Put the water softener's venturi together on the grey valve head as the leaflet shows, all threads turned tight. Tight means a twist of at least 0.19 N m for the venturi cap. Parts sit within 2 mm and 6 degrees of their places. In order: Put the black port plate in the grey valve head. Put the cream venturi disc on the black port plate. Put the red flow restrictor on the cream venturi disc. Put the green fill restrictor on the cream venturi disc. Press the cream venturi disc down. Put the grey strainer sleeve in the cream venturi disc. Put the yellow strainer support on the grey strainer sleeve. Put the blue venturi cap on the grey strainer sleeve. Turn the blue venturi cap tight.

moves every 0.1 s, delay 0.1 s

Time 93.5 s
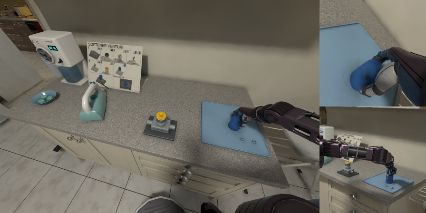C546 R599618337500600500502500600052t513507604i520571605m505571605r492533553l482532549e614555252

Rt501519498i499489499m500489498l501500498
Rr500500498
Rr500500498l500500498
Rr500500498l500500498
R497495499500499500500
R494487499500497500500r500500498l500500498
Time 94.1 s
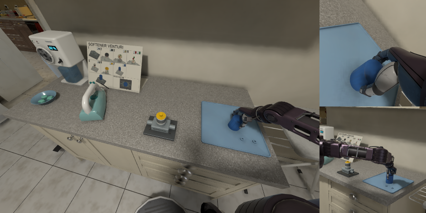C547 R599618337500600500502500600052t513506604i520571605m505571605r492533550l482533546e614555251

R483480500500491500500
R468477500500482500500
R457477499500474500500
R451479499500469500500r500501499l500501499
R451482499500467500500
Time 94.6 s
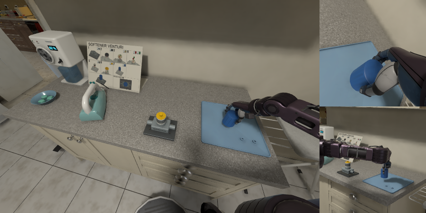C546 R580606337500600500462500592052t513506604i520571605m505571605r492534548l482533544e614554254

R453484500500466500500
R456486500500465500500
R458487499499465500500r500501499l500501500
R458487499499465500500
R460487499500466501500
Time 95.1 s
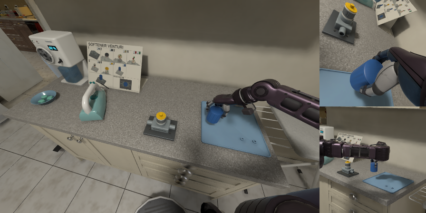C547 R558599336501600500415501552052t513506604i520571605m505571605r492535547l482534543e611553267

R460487500500466501500
R461487500500466500500r499501499l500501499
R460487499500466500500
R460488499500466500500
R459487499500466500500
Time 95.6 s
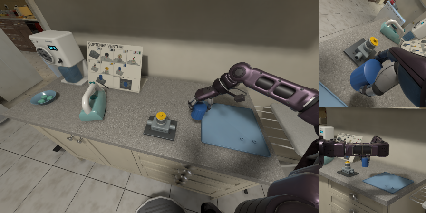C547 R539593336500600500400500498052t513506604i520571605m505571605r491536547l481535542e601552286

R458487499500467500500
R455486498500466500500
R453485498500466500500
R451485498500468500500e451454532
R449485498500470500500e443445527
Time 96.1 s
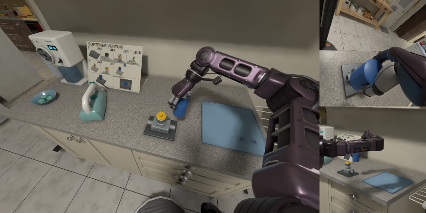C547 R513586336500600499423500437052t513506604i520570605m505571605r491536546l481535542e580543306

R455490499501476500500e446458519
R467501498501484500500e460481513
R481509499500491500500e477497508
R492512499
R498510499
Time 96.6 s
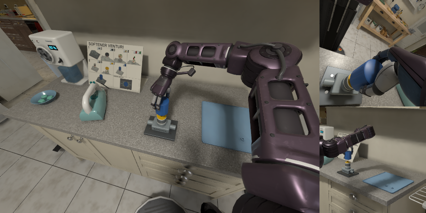C547 R502588336500600499438499422052t513506604i520570605m505571605r491536546l481535542e562533313

R499505498
hold
hold
hold
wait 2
R500499497
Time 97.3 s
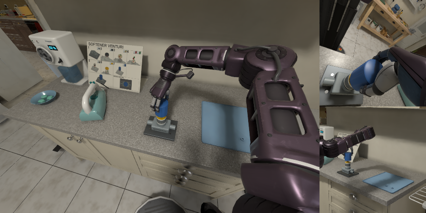C547 R501588336500600499438500422052t513506604i520570605m505571605r491536546l481535542e562534313

hold
hold
hold
R499501499
R500503499
R500505498
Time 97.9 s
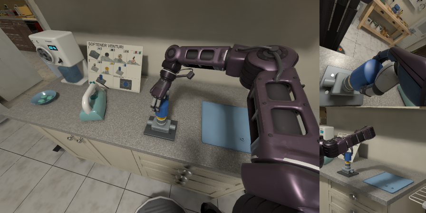C547 R502589335500600499438500422052t513506604i520570605m505571605r491536546l481535542e562534313

R499505498
R499505499
R499505499
R499505499
R499505498
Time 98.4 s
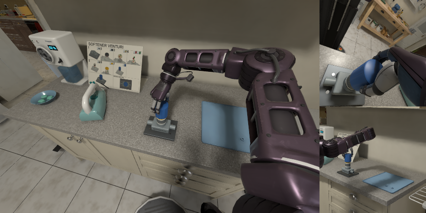C547 R502592335500600499438499422052t513506604i520570605m505571605r491536546l481535542e562536313

R500505498
R500505499
R499505499
R498505499
R499504498t500519498i500490499m499491499
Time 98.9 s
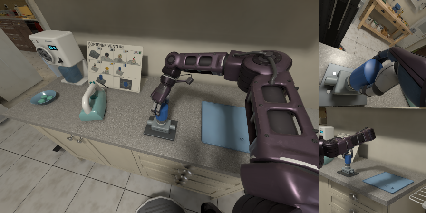C547 R502595335500600499438499422052t513506604i520570605m505571605r491536546l481535542e562538314

R499504498
R500505499e499499500
R499505499
R499504499
R499505498
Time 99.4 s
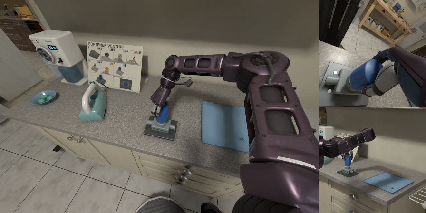C547 R502598335500600499438500422052t512507604i521570605m505571605r491536546l481535542e562538314

R500505499
R500505499
R499505499
R499505498
R499505499t502519498m500490499
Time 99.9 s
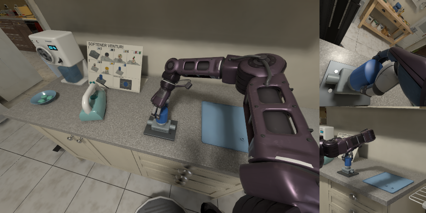C547 R502600335500600499438499422052t512507604i521570605m505571605r491536546l481535542e562540314

R499505499
R499505499
R499505499
hold
R500501499
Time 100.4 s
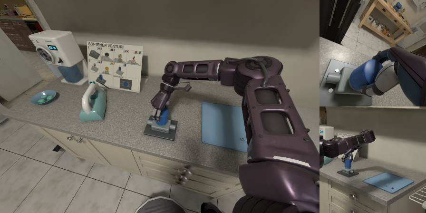C546 R502603335500600500438500422052t513507604i521571605m505571606r491536546l481535542e562541315

hold
hold
R500502500500521500500
R500502500500543499500
R500501499500553500500e539497482
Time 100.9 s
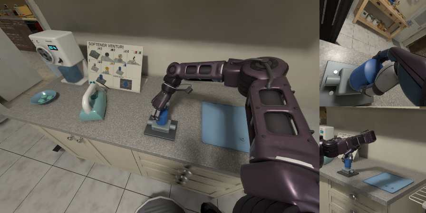C546 R502603335501600500413501451051t512507604i521571605m505571606r491536546l481535542e568540312

R500502499500553500500
R499502500500550500500
R499502500501548500500
R499502499501539500500
R499501499500529501500e482460494
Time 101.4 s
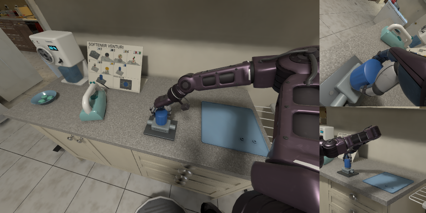C546 R501604335501600501404500529051t512507604i521571605m505571606r491536546l481535542e575527305

R500501499499523500500e487476496
R500502498499521500500t503519498i498490499m500490498e498494498
R499502498499521500500e509512501
R500502499500527500500
R500502499500538499500
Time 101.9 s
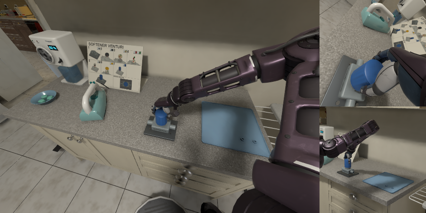C547 R501604335500600499421501561051t512507604i520571605m505571605r491536546l481535542e575526304

R499501499500548500500
R499501499501553500500e477512516
R499502499501554500500e464502518
R498502499500554500500e450488516
R498502499500554500500e437472509
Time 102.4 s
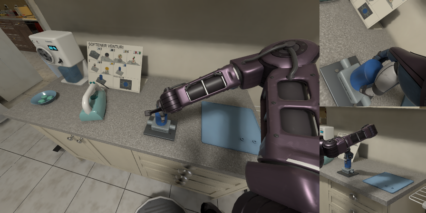C547 R501604335499600499509501600051t513507604i520571605m505571605r491536546l481535542e562529311

R499502499500554499500e429463500
R499501499500554498500e429467493
R499501500500554499500e444485495
R499501499500554499500e455497497
R500502499500554499500e459500496
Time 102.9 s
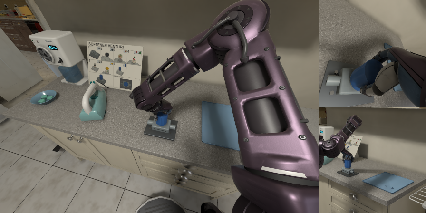C546 R502604336500600500582501557051t513507604i520571605m505571605r491536546l481535542e532516310

R499501499500546499500e469503497
R498501499501527500500
hold
hold
R499500499
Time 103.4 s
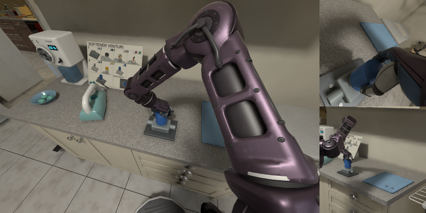C547 R502604335500600500598500518052t513507604i520571605m505571605r491536546l481535542e524517309

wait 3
R499499499
hold
R499500499
hold
hold
R499501499t501511499i499494500m500494499
Rt500501500i500499500m500499500
R498501500t500498500i500502500m500502500
R498501500500496500500t500496500i500504500m500504500
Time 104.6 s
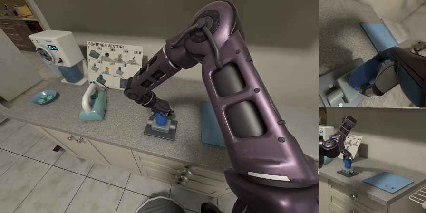C547 R502604336500600500598500519055t513505604i520572605m505573605r491536546l481535542e525517309

R498501499500478500500t500494500i500508500m500507500r500500501l500500501
R499500499500459500500m500507500r500498505l500499503
R500499498499449500500t500497500i500503500m500503500r500499504l501498505e523489497
R500499498500447500500r501498506l501499503e532493499
R500500499500447500500r500500506l501498503e542500502
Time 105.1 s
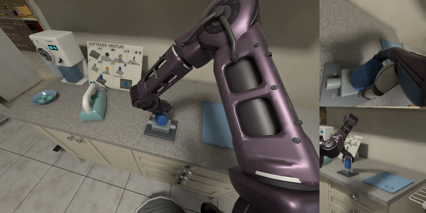C546 R502604336500600499564500577067t513500604i520579605m505579605r492534551l482534546e534513308

R499500499500447500500t500501500r500500504l501499502e559515506
R499500498500447501500r500500502l500499502e573532507
R499499499500447501500e578542502
R500499500500448501500l500500501e571545494
R500500500500448501500l500500501e560541488
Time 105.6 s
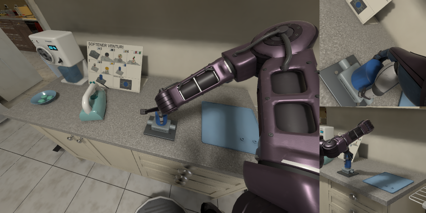C547 R501604335501600499465501594066t513500604i520578605m505579605r492533555l482533549e567528309

R500500500500449501500
R500500500500451500500
R499500500500457501500e509494492
R499499500500463501500e504500497
R499499501500467501500
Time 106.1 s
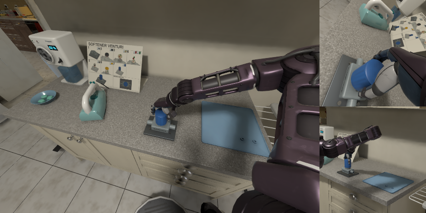C547 R501604335501600499411501546066t513500604i520578605m505579605r492533555l482533550e578531304

R499500501500465501500
R499500500500462500500
R499499498500458500500
R499499498500453501500
R499500498500449501500e476519516
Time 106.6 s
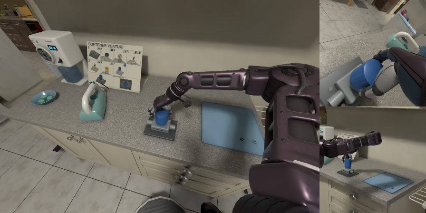C547 R501604335500600500405500468066t513500604i520578605m505579605r492533555l482533550e576545308

R499500499500448500500
R498500499500450500500e462504517
R498500498500468500500
hold
R501499499500498499500
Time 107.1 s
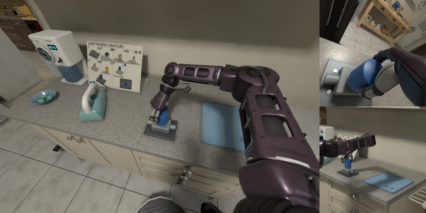C547 R501604335499600499438499422066t513500604i520578605m505579605r492533555l482533550e564547314

R501500499
hold
hold
hold
R500498499501500500500t500506500i500493500m500495500
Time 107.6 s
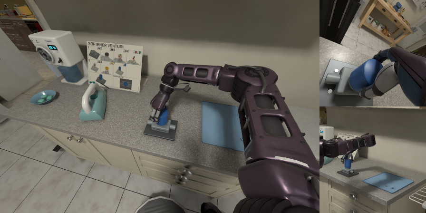C547 R501604335500600499438499422065t513501604i520578605m505579605r492533555l482533550e563547315

R500498499502500500500
R499498499502501500500t500506500i500493500m500495500
Rt500501500i500494500m500495500
Ri500498500m500495500
R499499498500501500500i500499500m500495500
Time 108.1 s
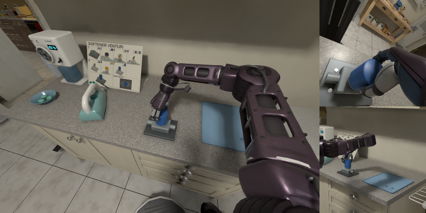C547 R501603335500600501437501422055t513504604i520571605m505571605r492533555l482533550e564547314

R500499499500502500500m500498500
R500499499500505500500t500509500i499496500
R499500499500522500500t501516500i499492500m500495499r500500498l501501498e518495492
R499500499500541500500t502521498i499489499m500491498
R500499499500551500500r500500497e534487482
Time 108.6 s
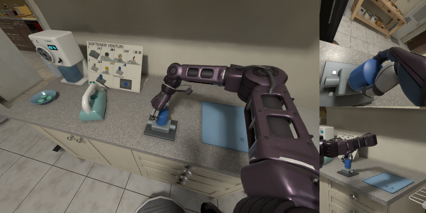C547 R501604335501600501411501454052t512506604i520570605m505570605r492533553l482533548e571545311

R499500499500552500500t502520498i499489499m500490498l500500498
R499500499501547501500r500500498
R499500499501543501500r500500498l500500498e508469488
R499500499500538500500
R499499499500533500500t503520498r500500498l500501498e491467494
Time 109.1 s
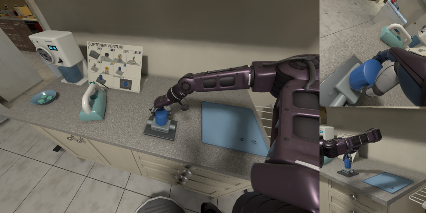C547 R501604335501600501403501525052t512506604i521570605m506570605r492533551l482533546e577532305

R499500498500529500500e499487496
R499500498500528500500t504520498r500501498l500501498e508509499
R499500498500535500500e509524503
R499500499501545500500
R499500499501551500500
